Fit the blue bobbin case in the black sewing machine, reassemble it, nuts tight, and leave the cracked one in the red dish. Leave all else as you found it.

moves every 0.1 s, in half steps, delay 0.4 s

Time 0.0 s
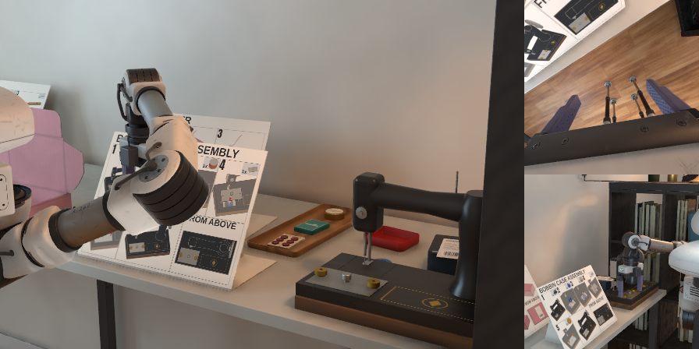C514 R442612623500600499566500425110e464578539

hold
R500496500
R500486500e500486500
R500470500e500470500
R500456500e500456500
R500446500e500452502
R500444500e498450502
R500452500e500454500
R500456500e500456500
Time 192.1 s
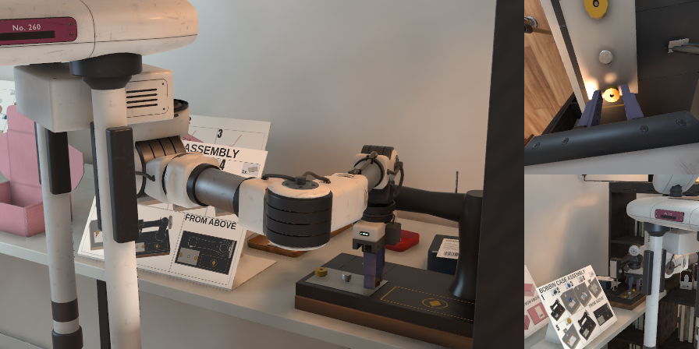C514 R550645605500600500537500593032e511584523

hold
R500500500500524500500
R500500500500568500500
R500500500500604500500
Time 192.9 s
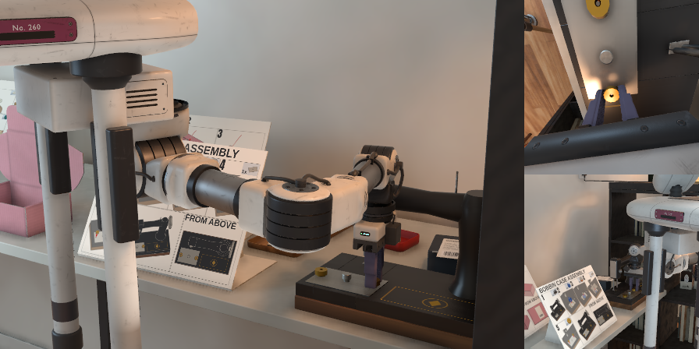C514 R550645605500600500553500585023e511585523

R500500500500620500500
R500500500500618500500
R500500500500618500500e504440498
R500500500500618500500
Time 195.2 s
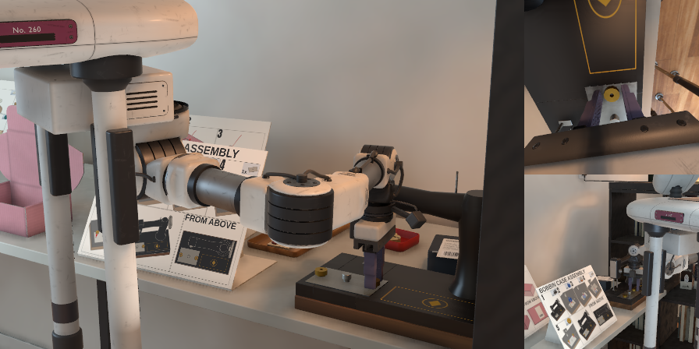C514 R550645605500600499458499409033e512583524

R500500498500382500500e498496498
R500500500500382500500
R500500500500382500500e500496500
R500500500500382500500
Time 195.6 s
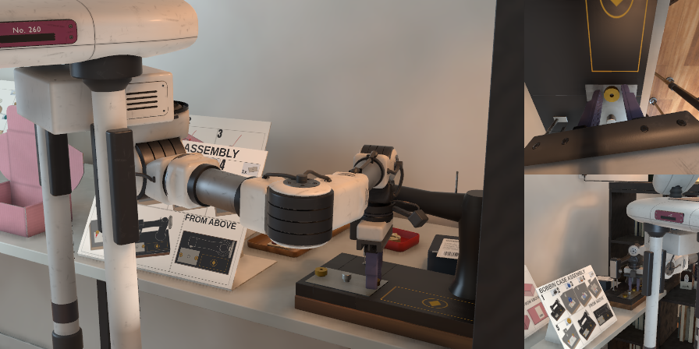C514 R550645605500600499477499403032e512583523

R500500500500382500500e500490502
R500502500500382500500
R500500500500380500500
R500498500500380500500e500500500
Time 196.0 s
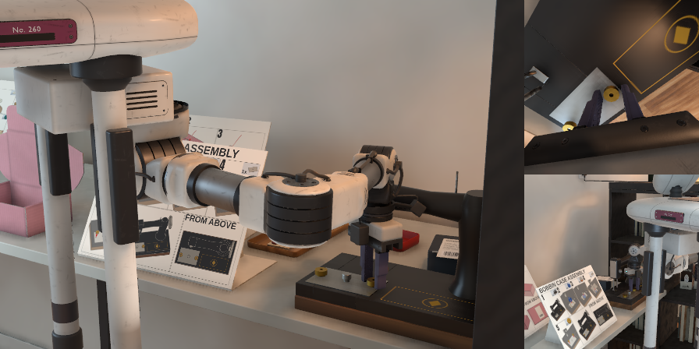C514 R550645605500600500555500417032e511583523

R500500500498382500500
R500500500498382498500e500494500
R500502500500382500500
R500500500500382500500e498492498
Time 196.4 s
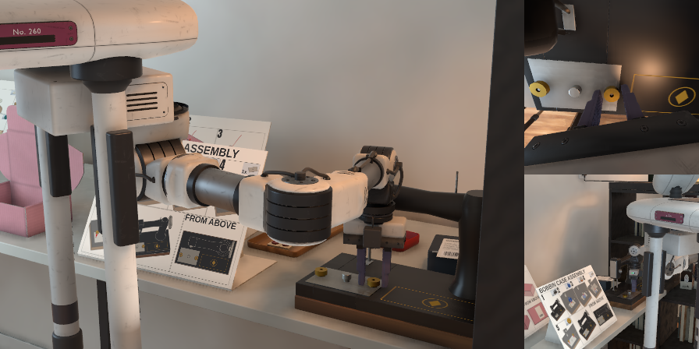C514 R550645605500600501599500485032e511583523

R500498500500382500500
R500500500500406500468
R500500500500450500500
hold
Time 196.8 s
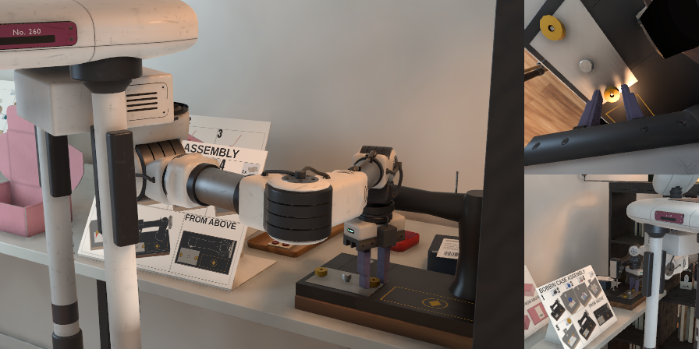C514 R550645605500600500578500563032e511582523

hold
hold
hold
hold
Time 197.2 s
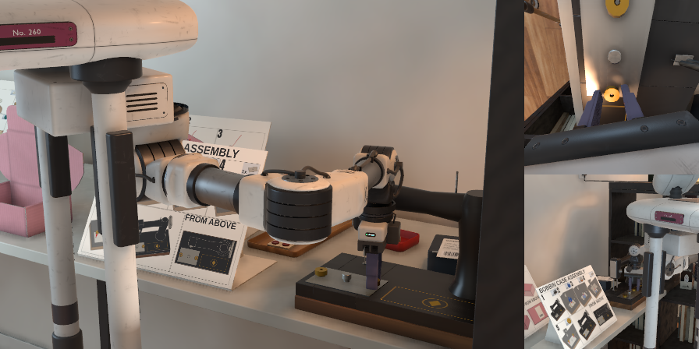C514 R550645605500600500526500597032e511582523

hold
R500500500500524500500
R500500500500568500500e502496502
R500500500500604500500
R500500500500616500500e500500500
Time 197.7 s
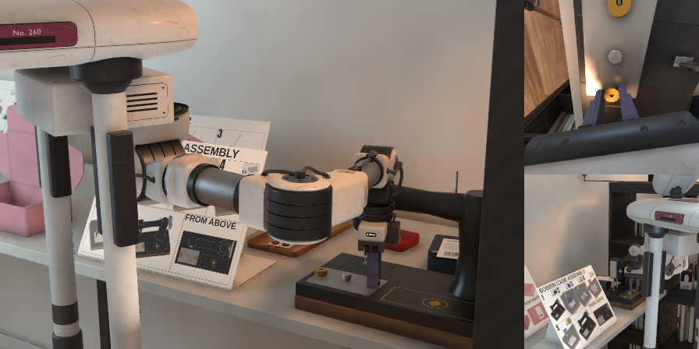C514 R550645605500600500525500597024e511582523

R500500500502618500500e498502498
R500500500502618500500
R500500500500620500500
R500500500500620500500
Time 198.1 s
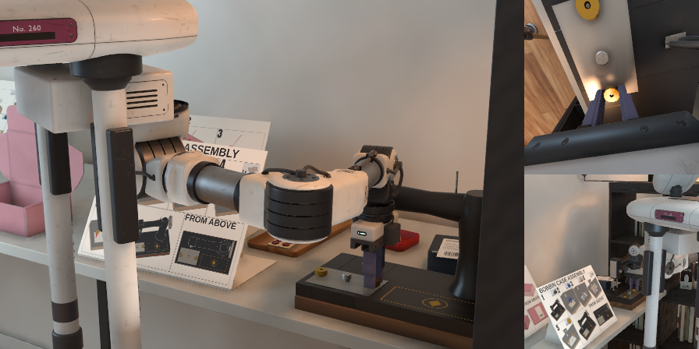C514 R550645605500600500561500579024e511581523

R500500500500618500500e500496498
R500500498500618500500
R500500498500618500500e500494498
R500500498500620500500
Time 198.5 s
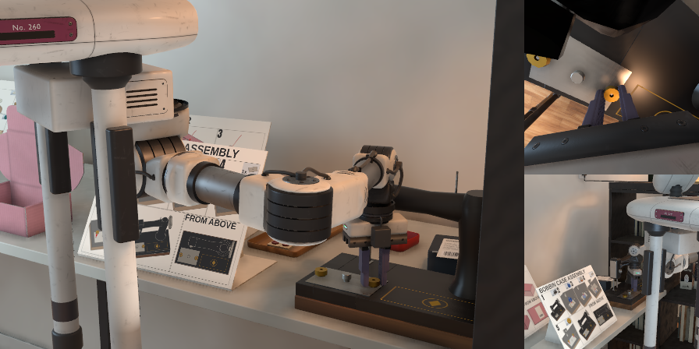C514 R550645605500600500600500508024e511583523

R500500500500618500500e500498498
R500500500500618500500
R500500500500618500500e500500498
R500500500500620498500
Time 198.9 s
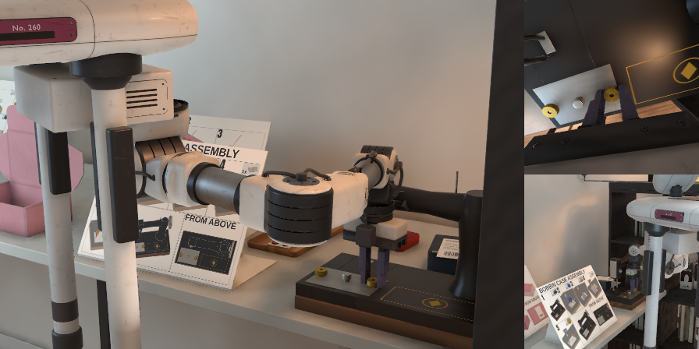C514 R550645605500600500573500432024e511583523

R500500498500594498500
R500500500500550500500
hold
hold
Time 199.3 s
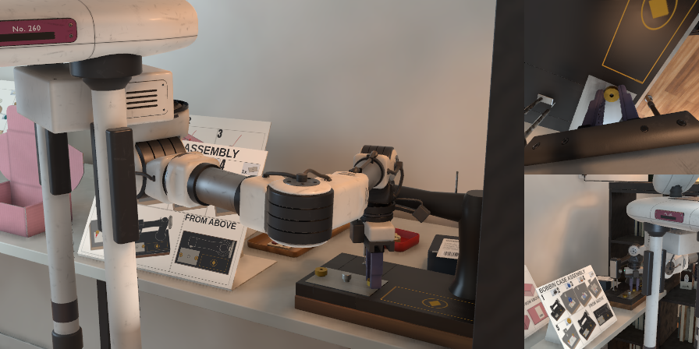C514 R550645605500600500499500400024e512583523

hold
hold
hold
hold
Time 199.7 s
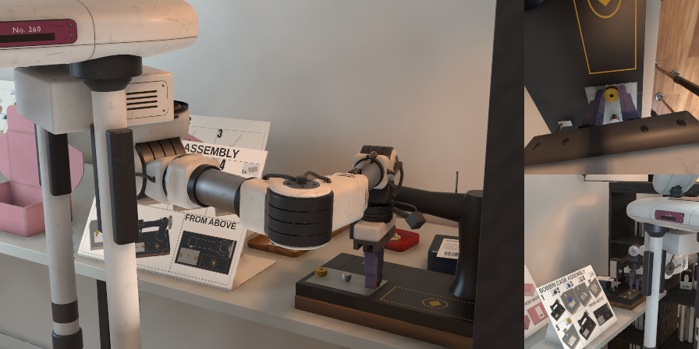C514 R550645605500600499458499409024e512584523

R500502500
hold
hold
R500502500500500500510
R500502500500500500508
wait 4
R500500500500476500500e498492496
R500500500500432500500
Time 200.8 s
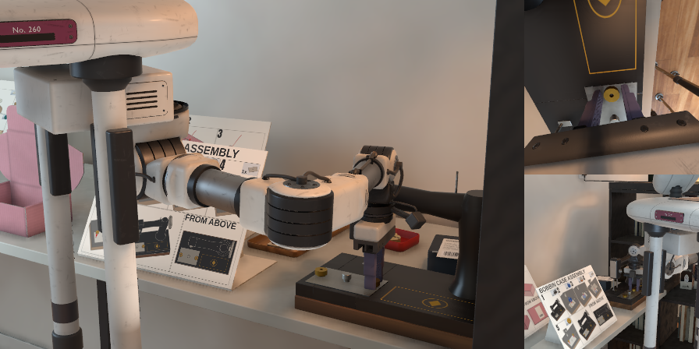C514 R550645605500600499458499409034e512584523

R500500500500396500500e498494496
R500500500500382500500
R500500500500382500500e500496500
R500500500500382500500
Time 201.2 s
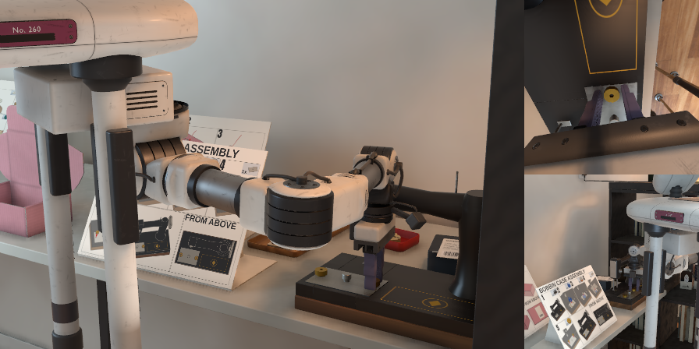C514 R550646605500600499468500405032e512583523

R500500500500382500500e500496500
R500500500500382500500
R500500500498382500500e502492502
R500500500498382500500
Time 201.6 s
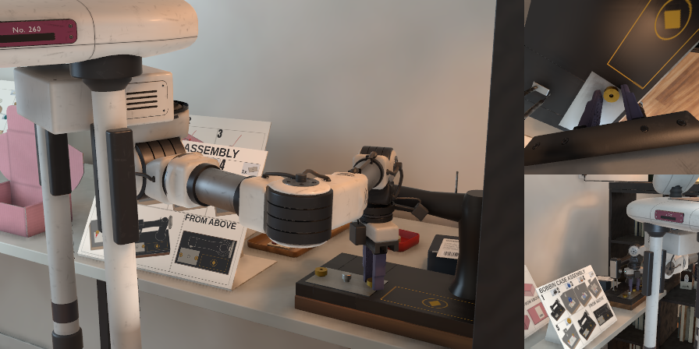C514 R550646605500600500547500412032e511583523

R500500500500380500500e500496500
R500500500500380500500
R500500498500382500500e498496500
R500500500500382500500
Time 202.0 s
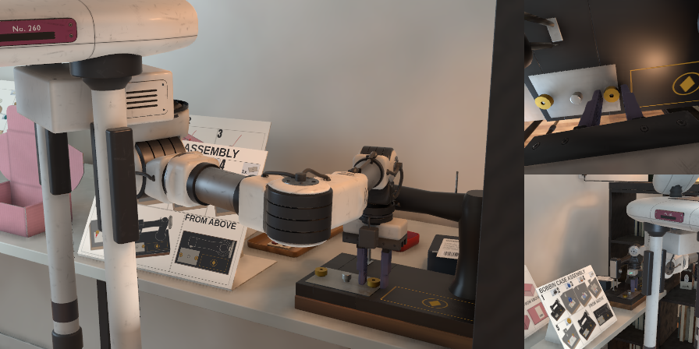C514 R550646605500600500594500465032e511582523

R500500500500382500500e498496498
R500500500500382500500
R500500500500406500468
R500498502500450500500e502496502
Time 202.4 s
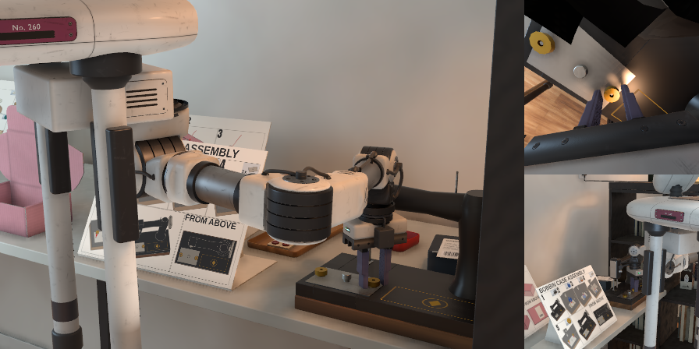C514 R550646605500600500589500546032e511582523

hold
R500500500
hold
hold
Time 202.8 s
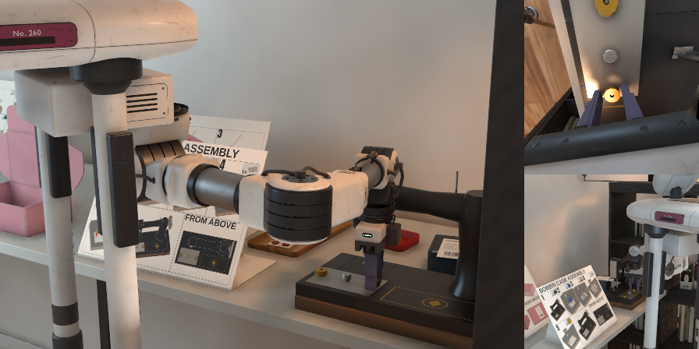C514 R550646605500600500532500595032e511582523

R500500500500524500500
R500500500500568500500
R500500500500604500500e500500500
R500500500500618500500
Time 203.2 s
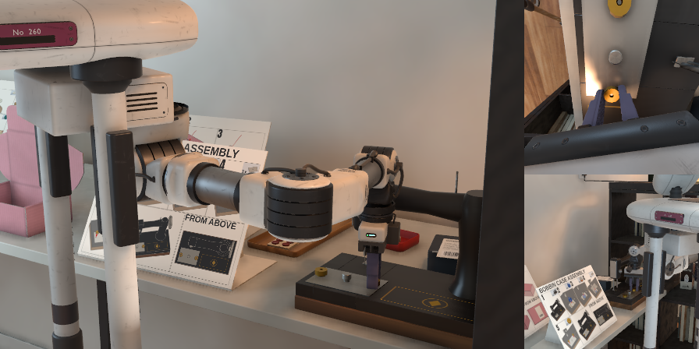C514 R550645605500600500525500597023e511581523

R500500500500618500500e498500496
R500500500500618500500
R500500500500618500500
R500500500500620498500
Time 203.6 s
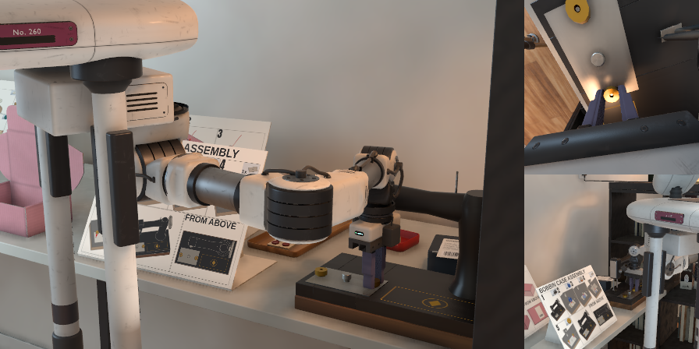C514 R550645605500600500569500572023e511582523

R500500498500620498500e500496498
R500500498500618500500
R500500498500618500500e500494498
R500500500500618500500
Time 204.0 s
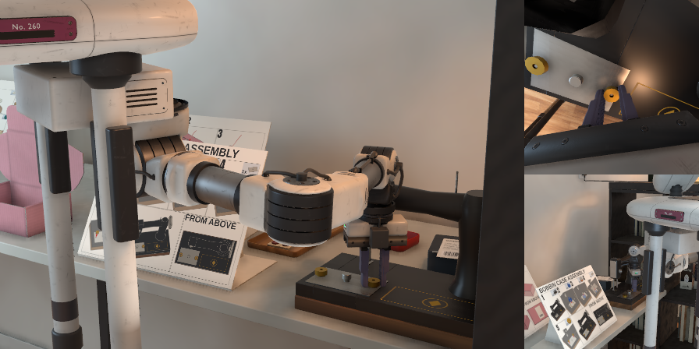C514 R550646605500600500599500487023e511583523

R500500500500618500500e502500500
R500500500500618500500
R500500498500620500500e500500500
R500500498500620500500
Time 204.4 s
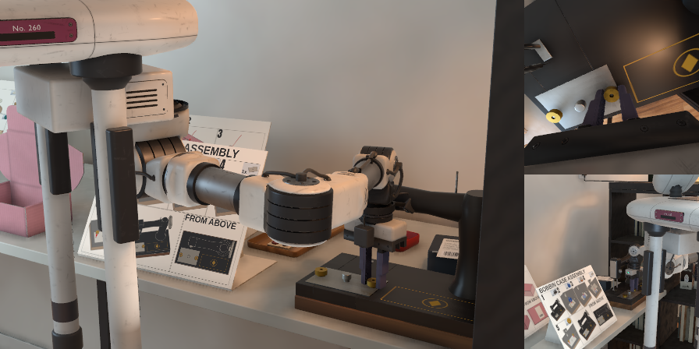C514 R550646605500600500566500425023e511583523

R500500500500594500500
R500500500500550500500
Re498494498
hold
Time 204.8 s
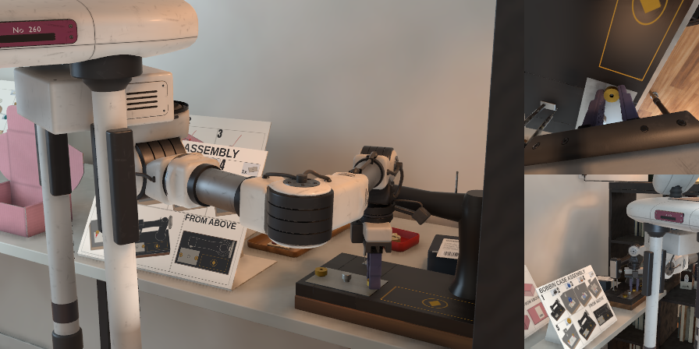C514 R550646605500600500489500401023e512583523

hold
R500500500500500500510
R500500500500500500509
hold
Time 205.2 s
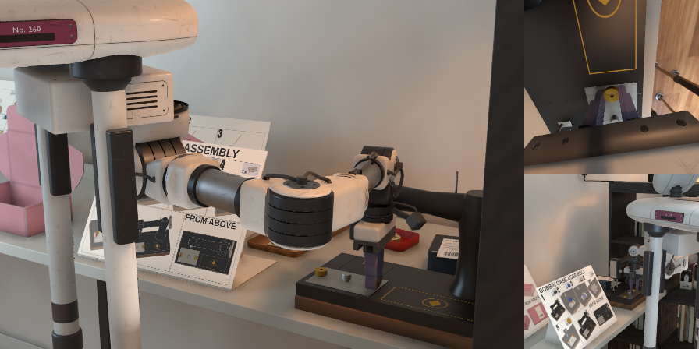C514 R550646605500600499458499409023e512584523

hold
hold
hold
R500500500500492500500
R500500500500454500500e498494496
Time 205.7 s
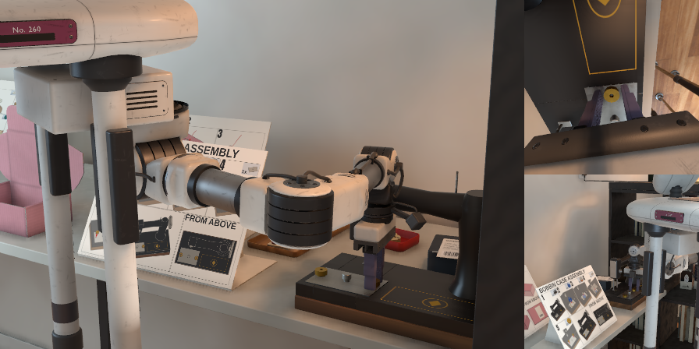C514 R550646605500600499457499409032e512584523

R500500500500412500500
R500500500500386500500e498496496
R500500500500382500500
R500500500500382500500e498492498
R500500500500382500500
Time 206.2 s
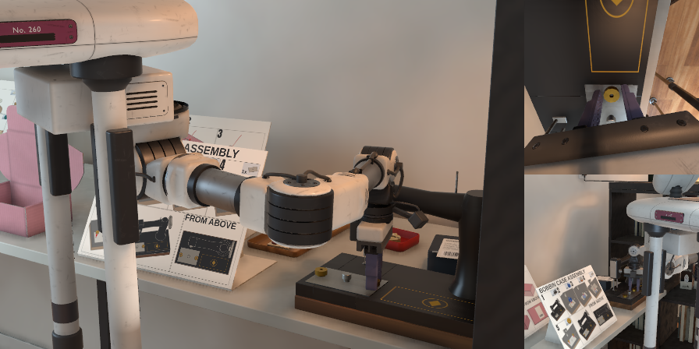C514 R550646605500600500477500403032e512583523

R500500500500380500500
R500500500500380500500e500500500
R500500500500382500500
R500500500500382500500e500494498
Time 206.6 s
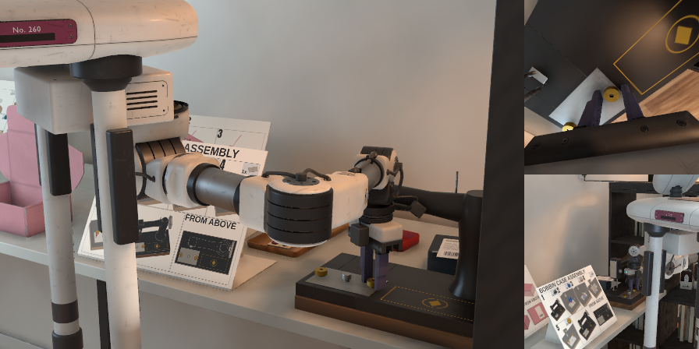C514 R550646605500600500555500417032e511583523

R500500500500382500500
R500500500500382498500e500494502
R500500500500382498500
R500500500500382500500e500494500
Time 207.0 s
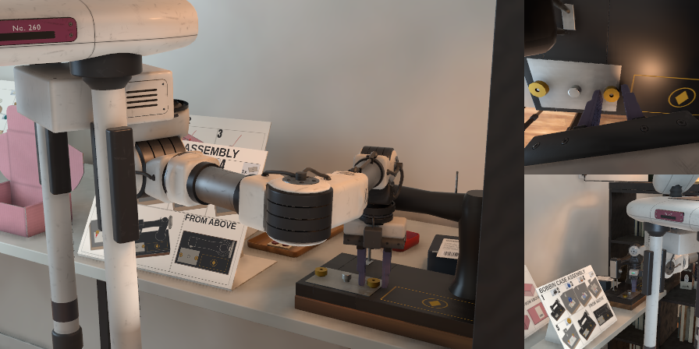C514 R550646605500600500599500485032e511582523

R500498500498382500500
R500500500498388500468
R500500500500426500500
hold
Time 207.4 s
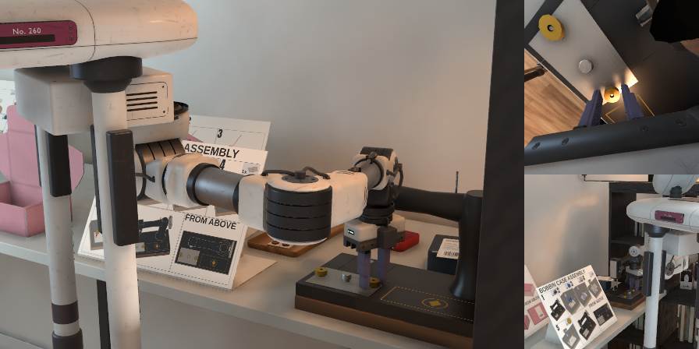C514 R550646605500600501578500563032e511582523

hold
hold
R500500500500500500500
R500500500500508500500e500490500
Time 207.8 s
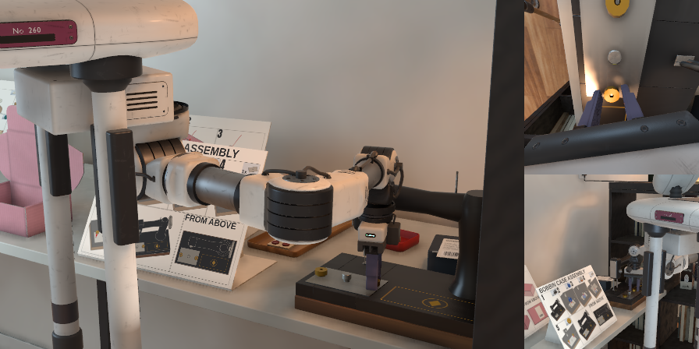C514 R550646605500600500526500597032e511582523

R500500500500546500500
R500500500500588500500
R500500500500612500500e500504500
R500500500500618500500
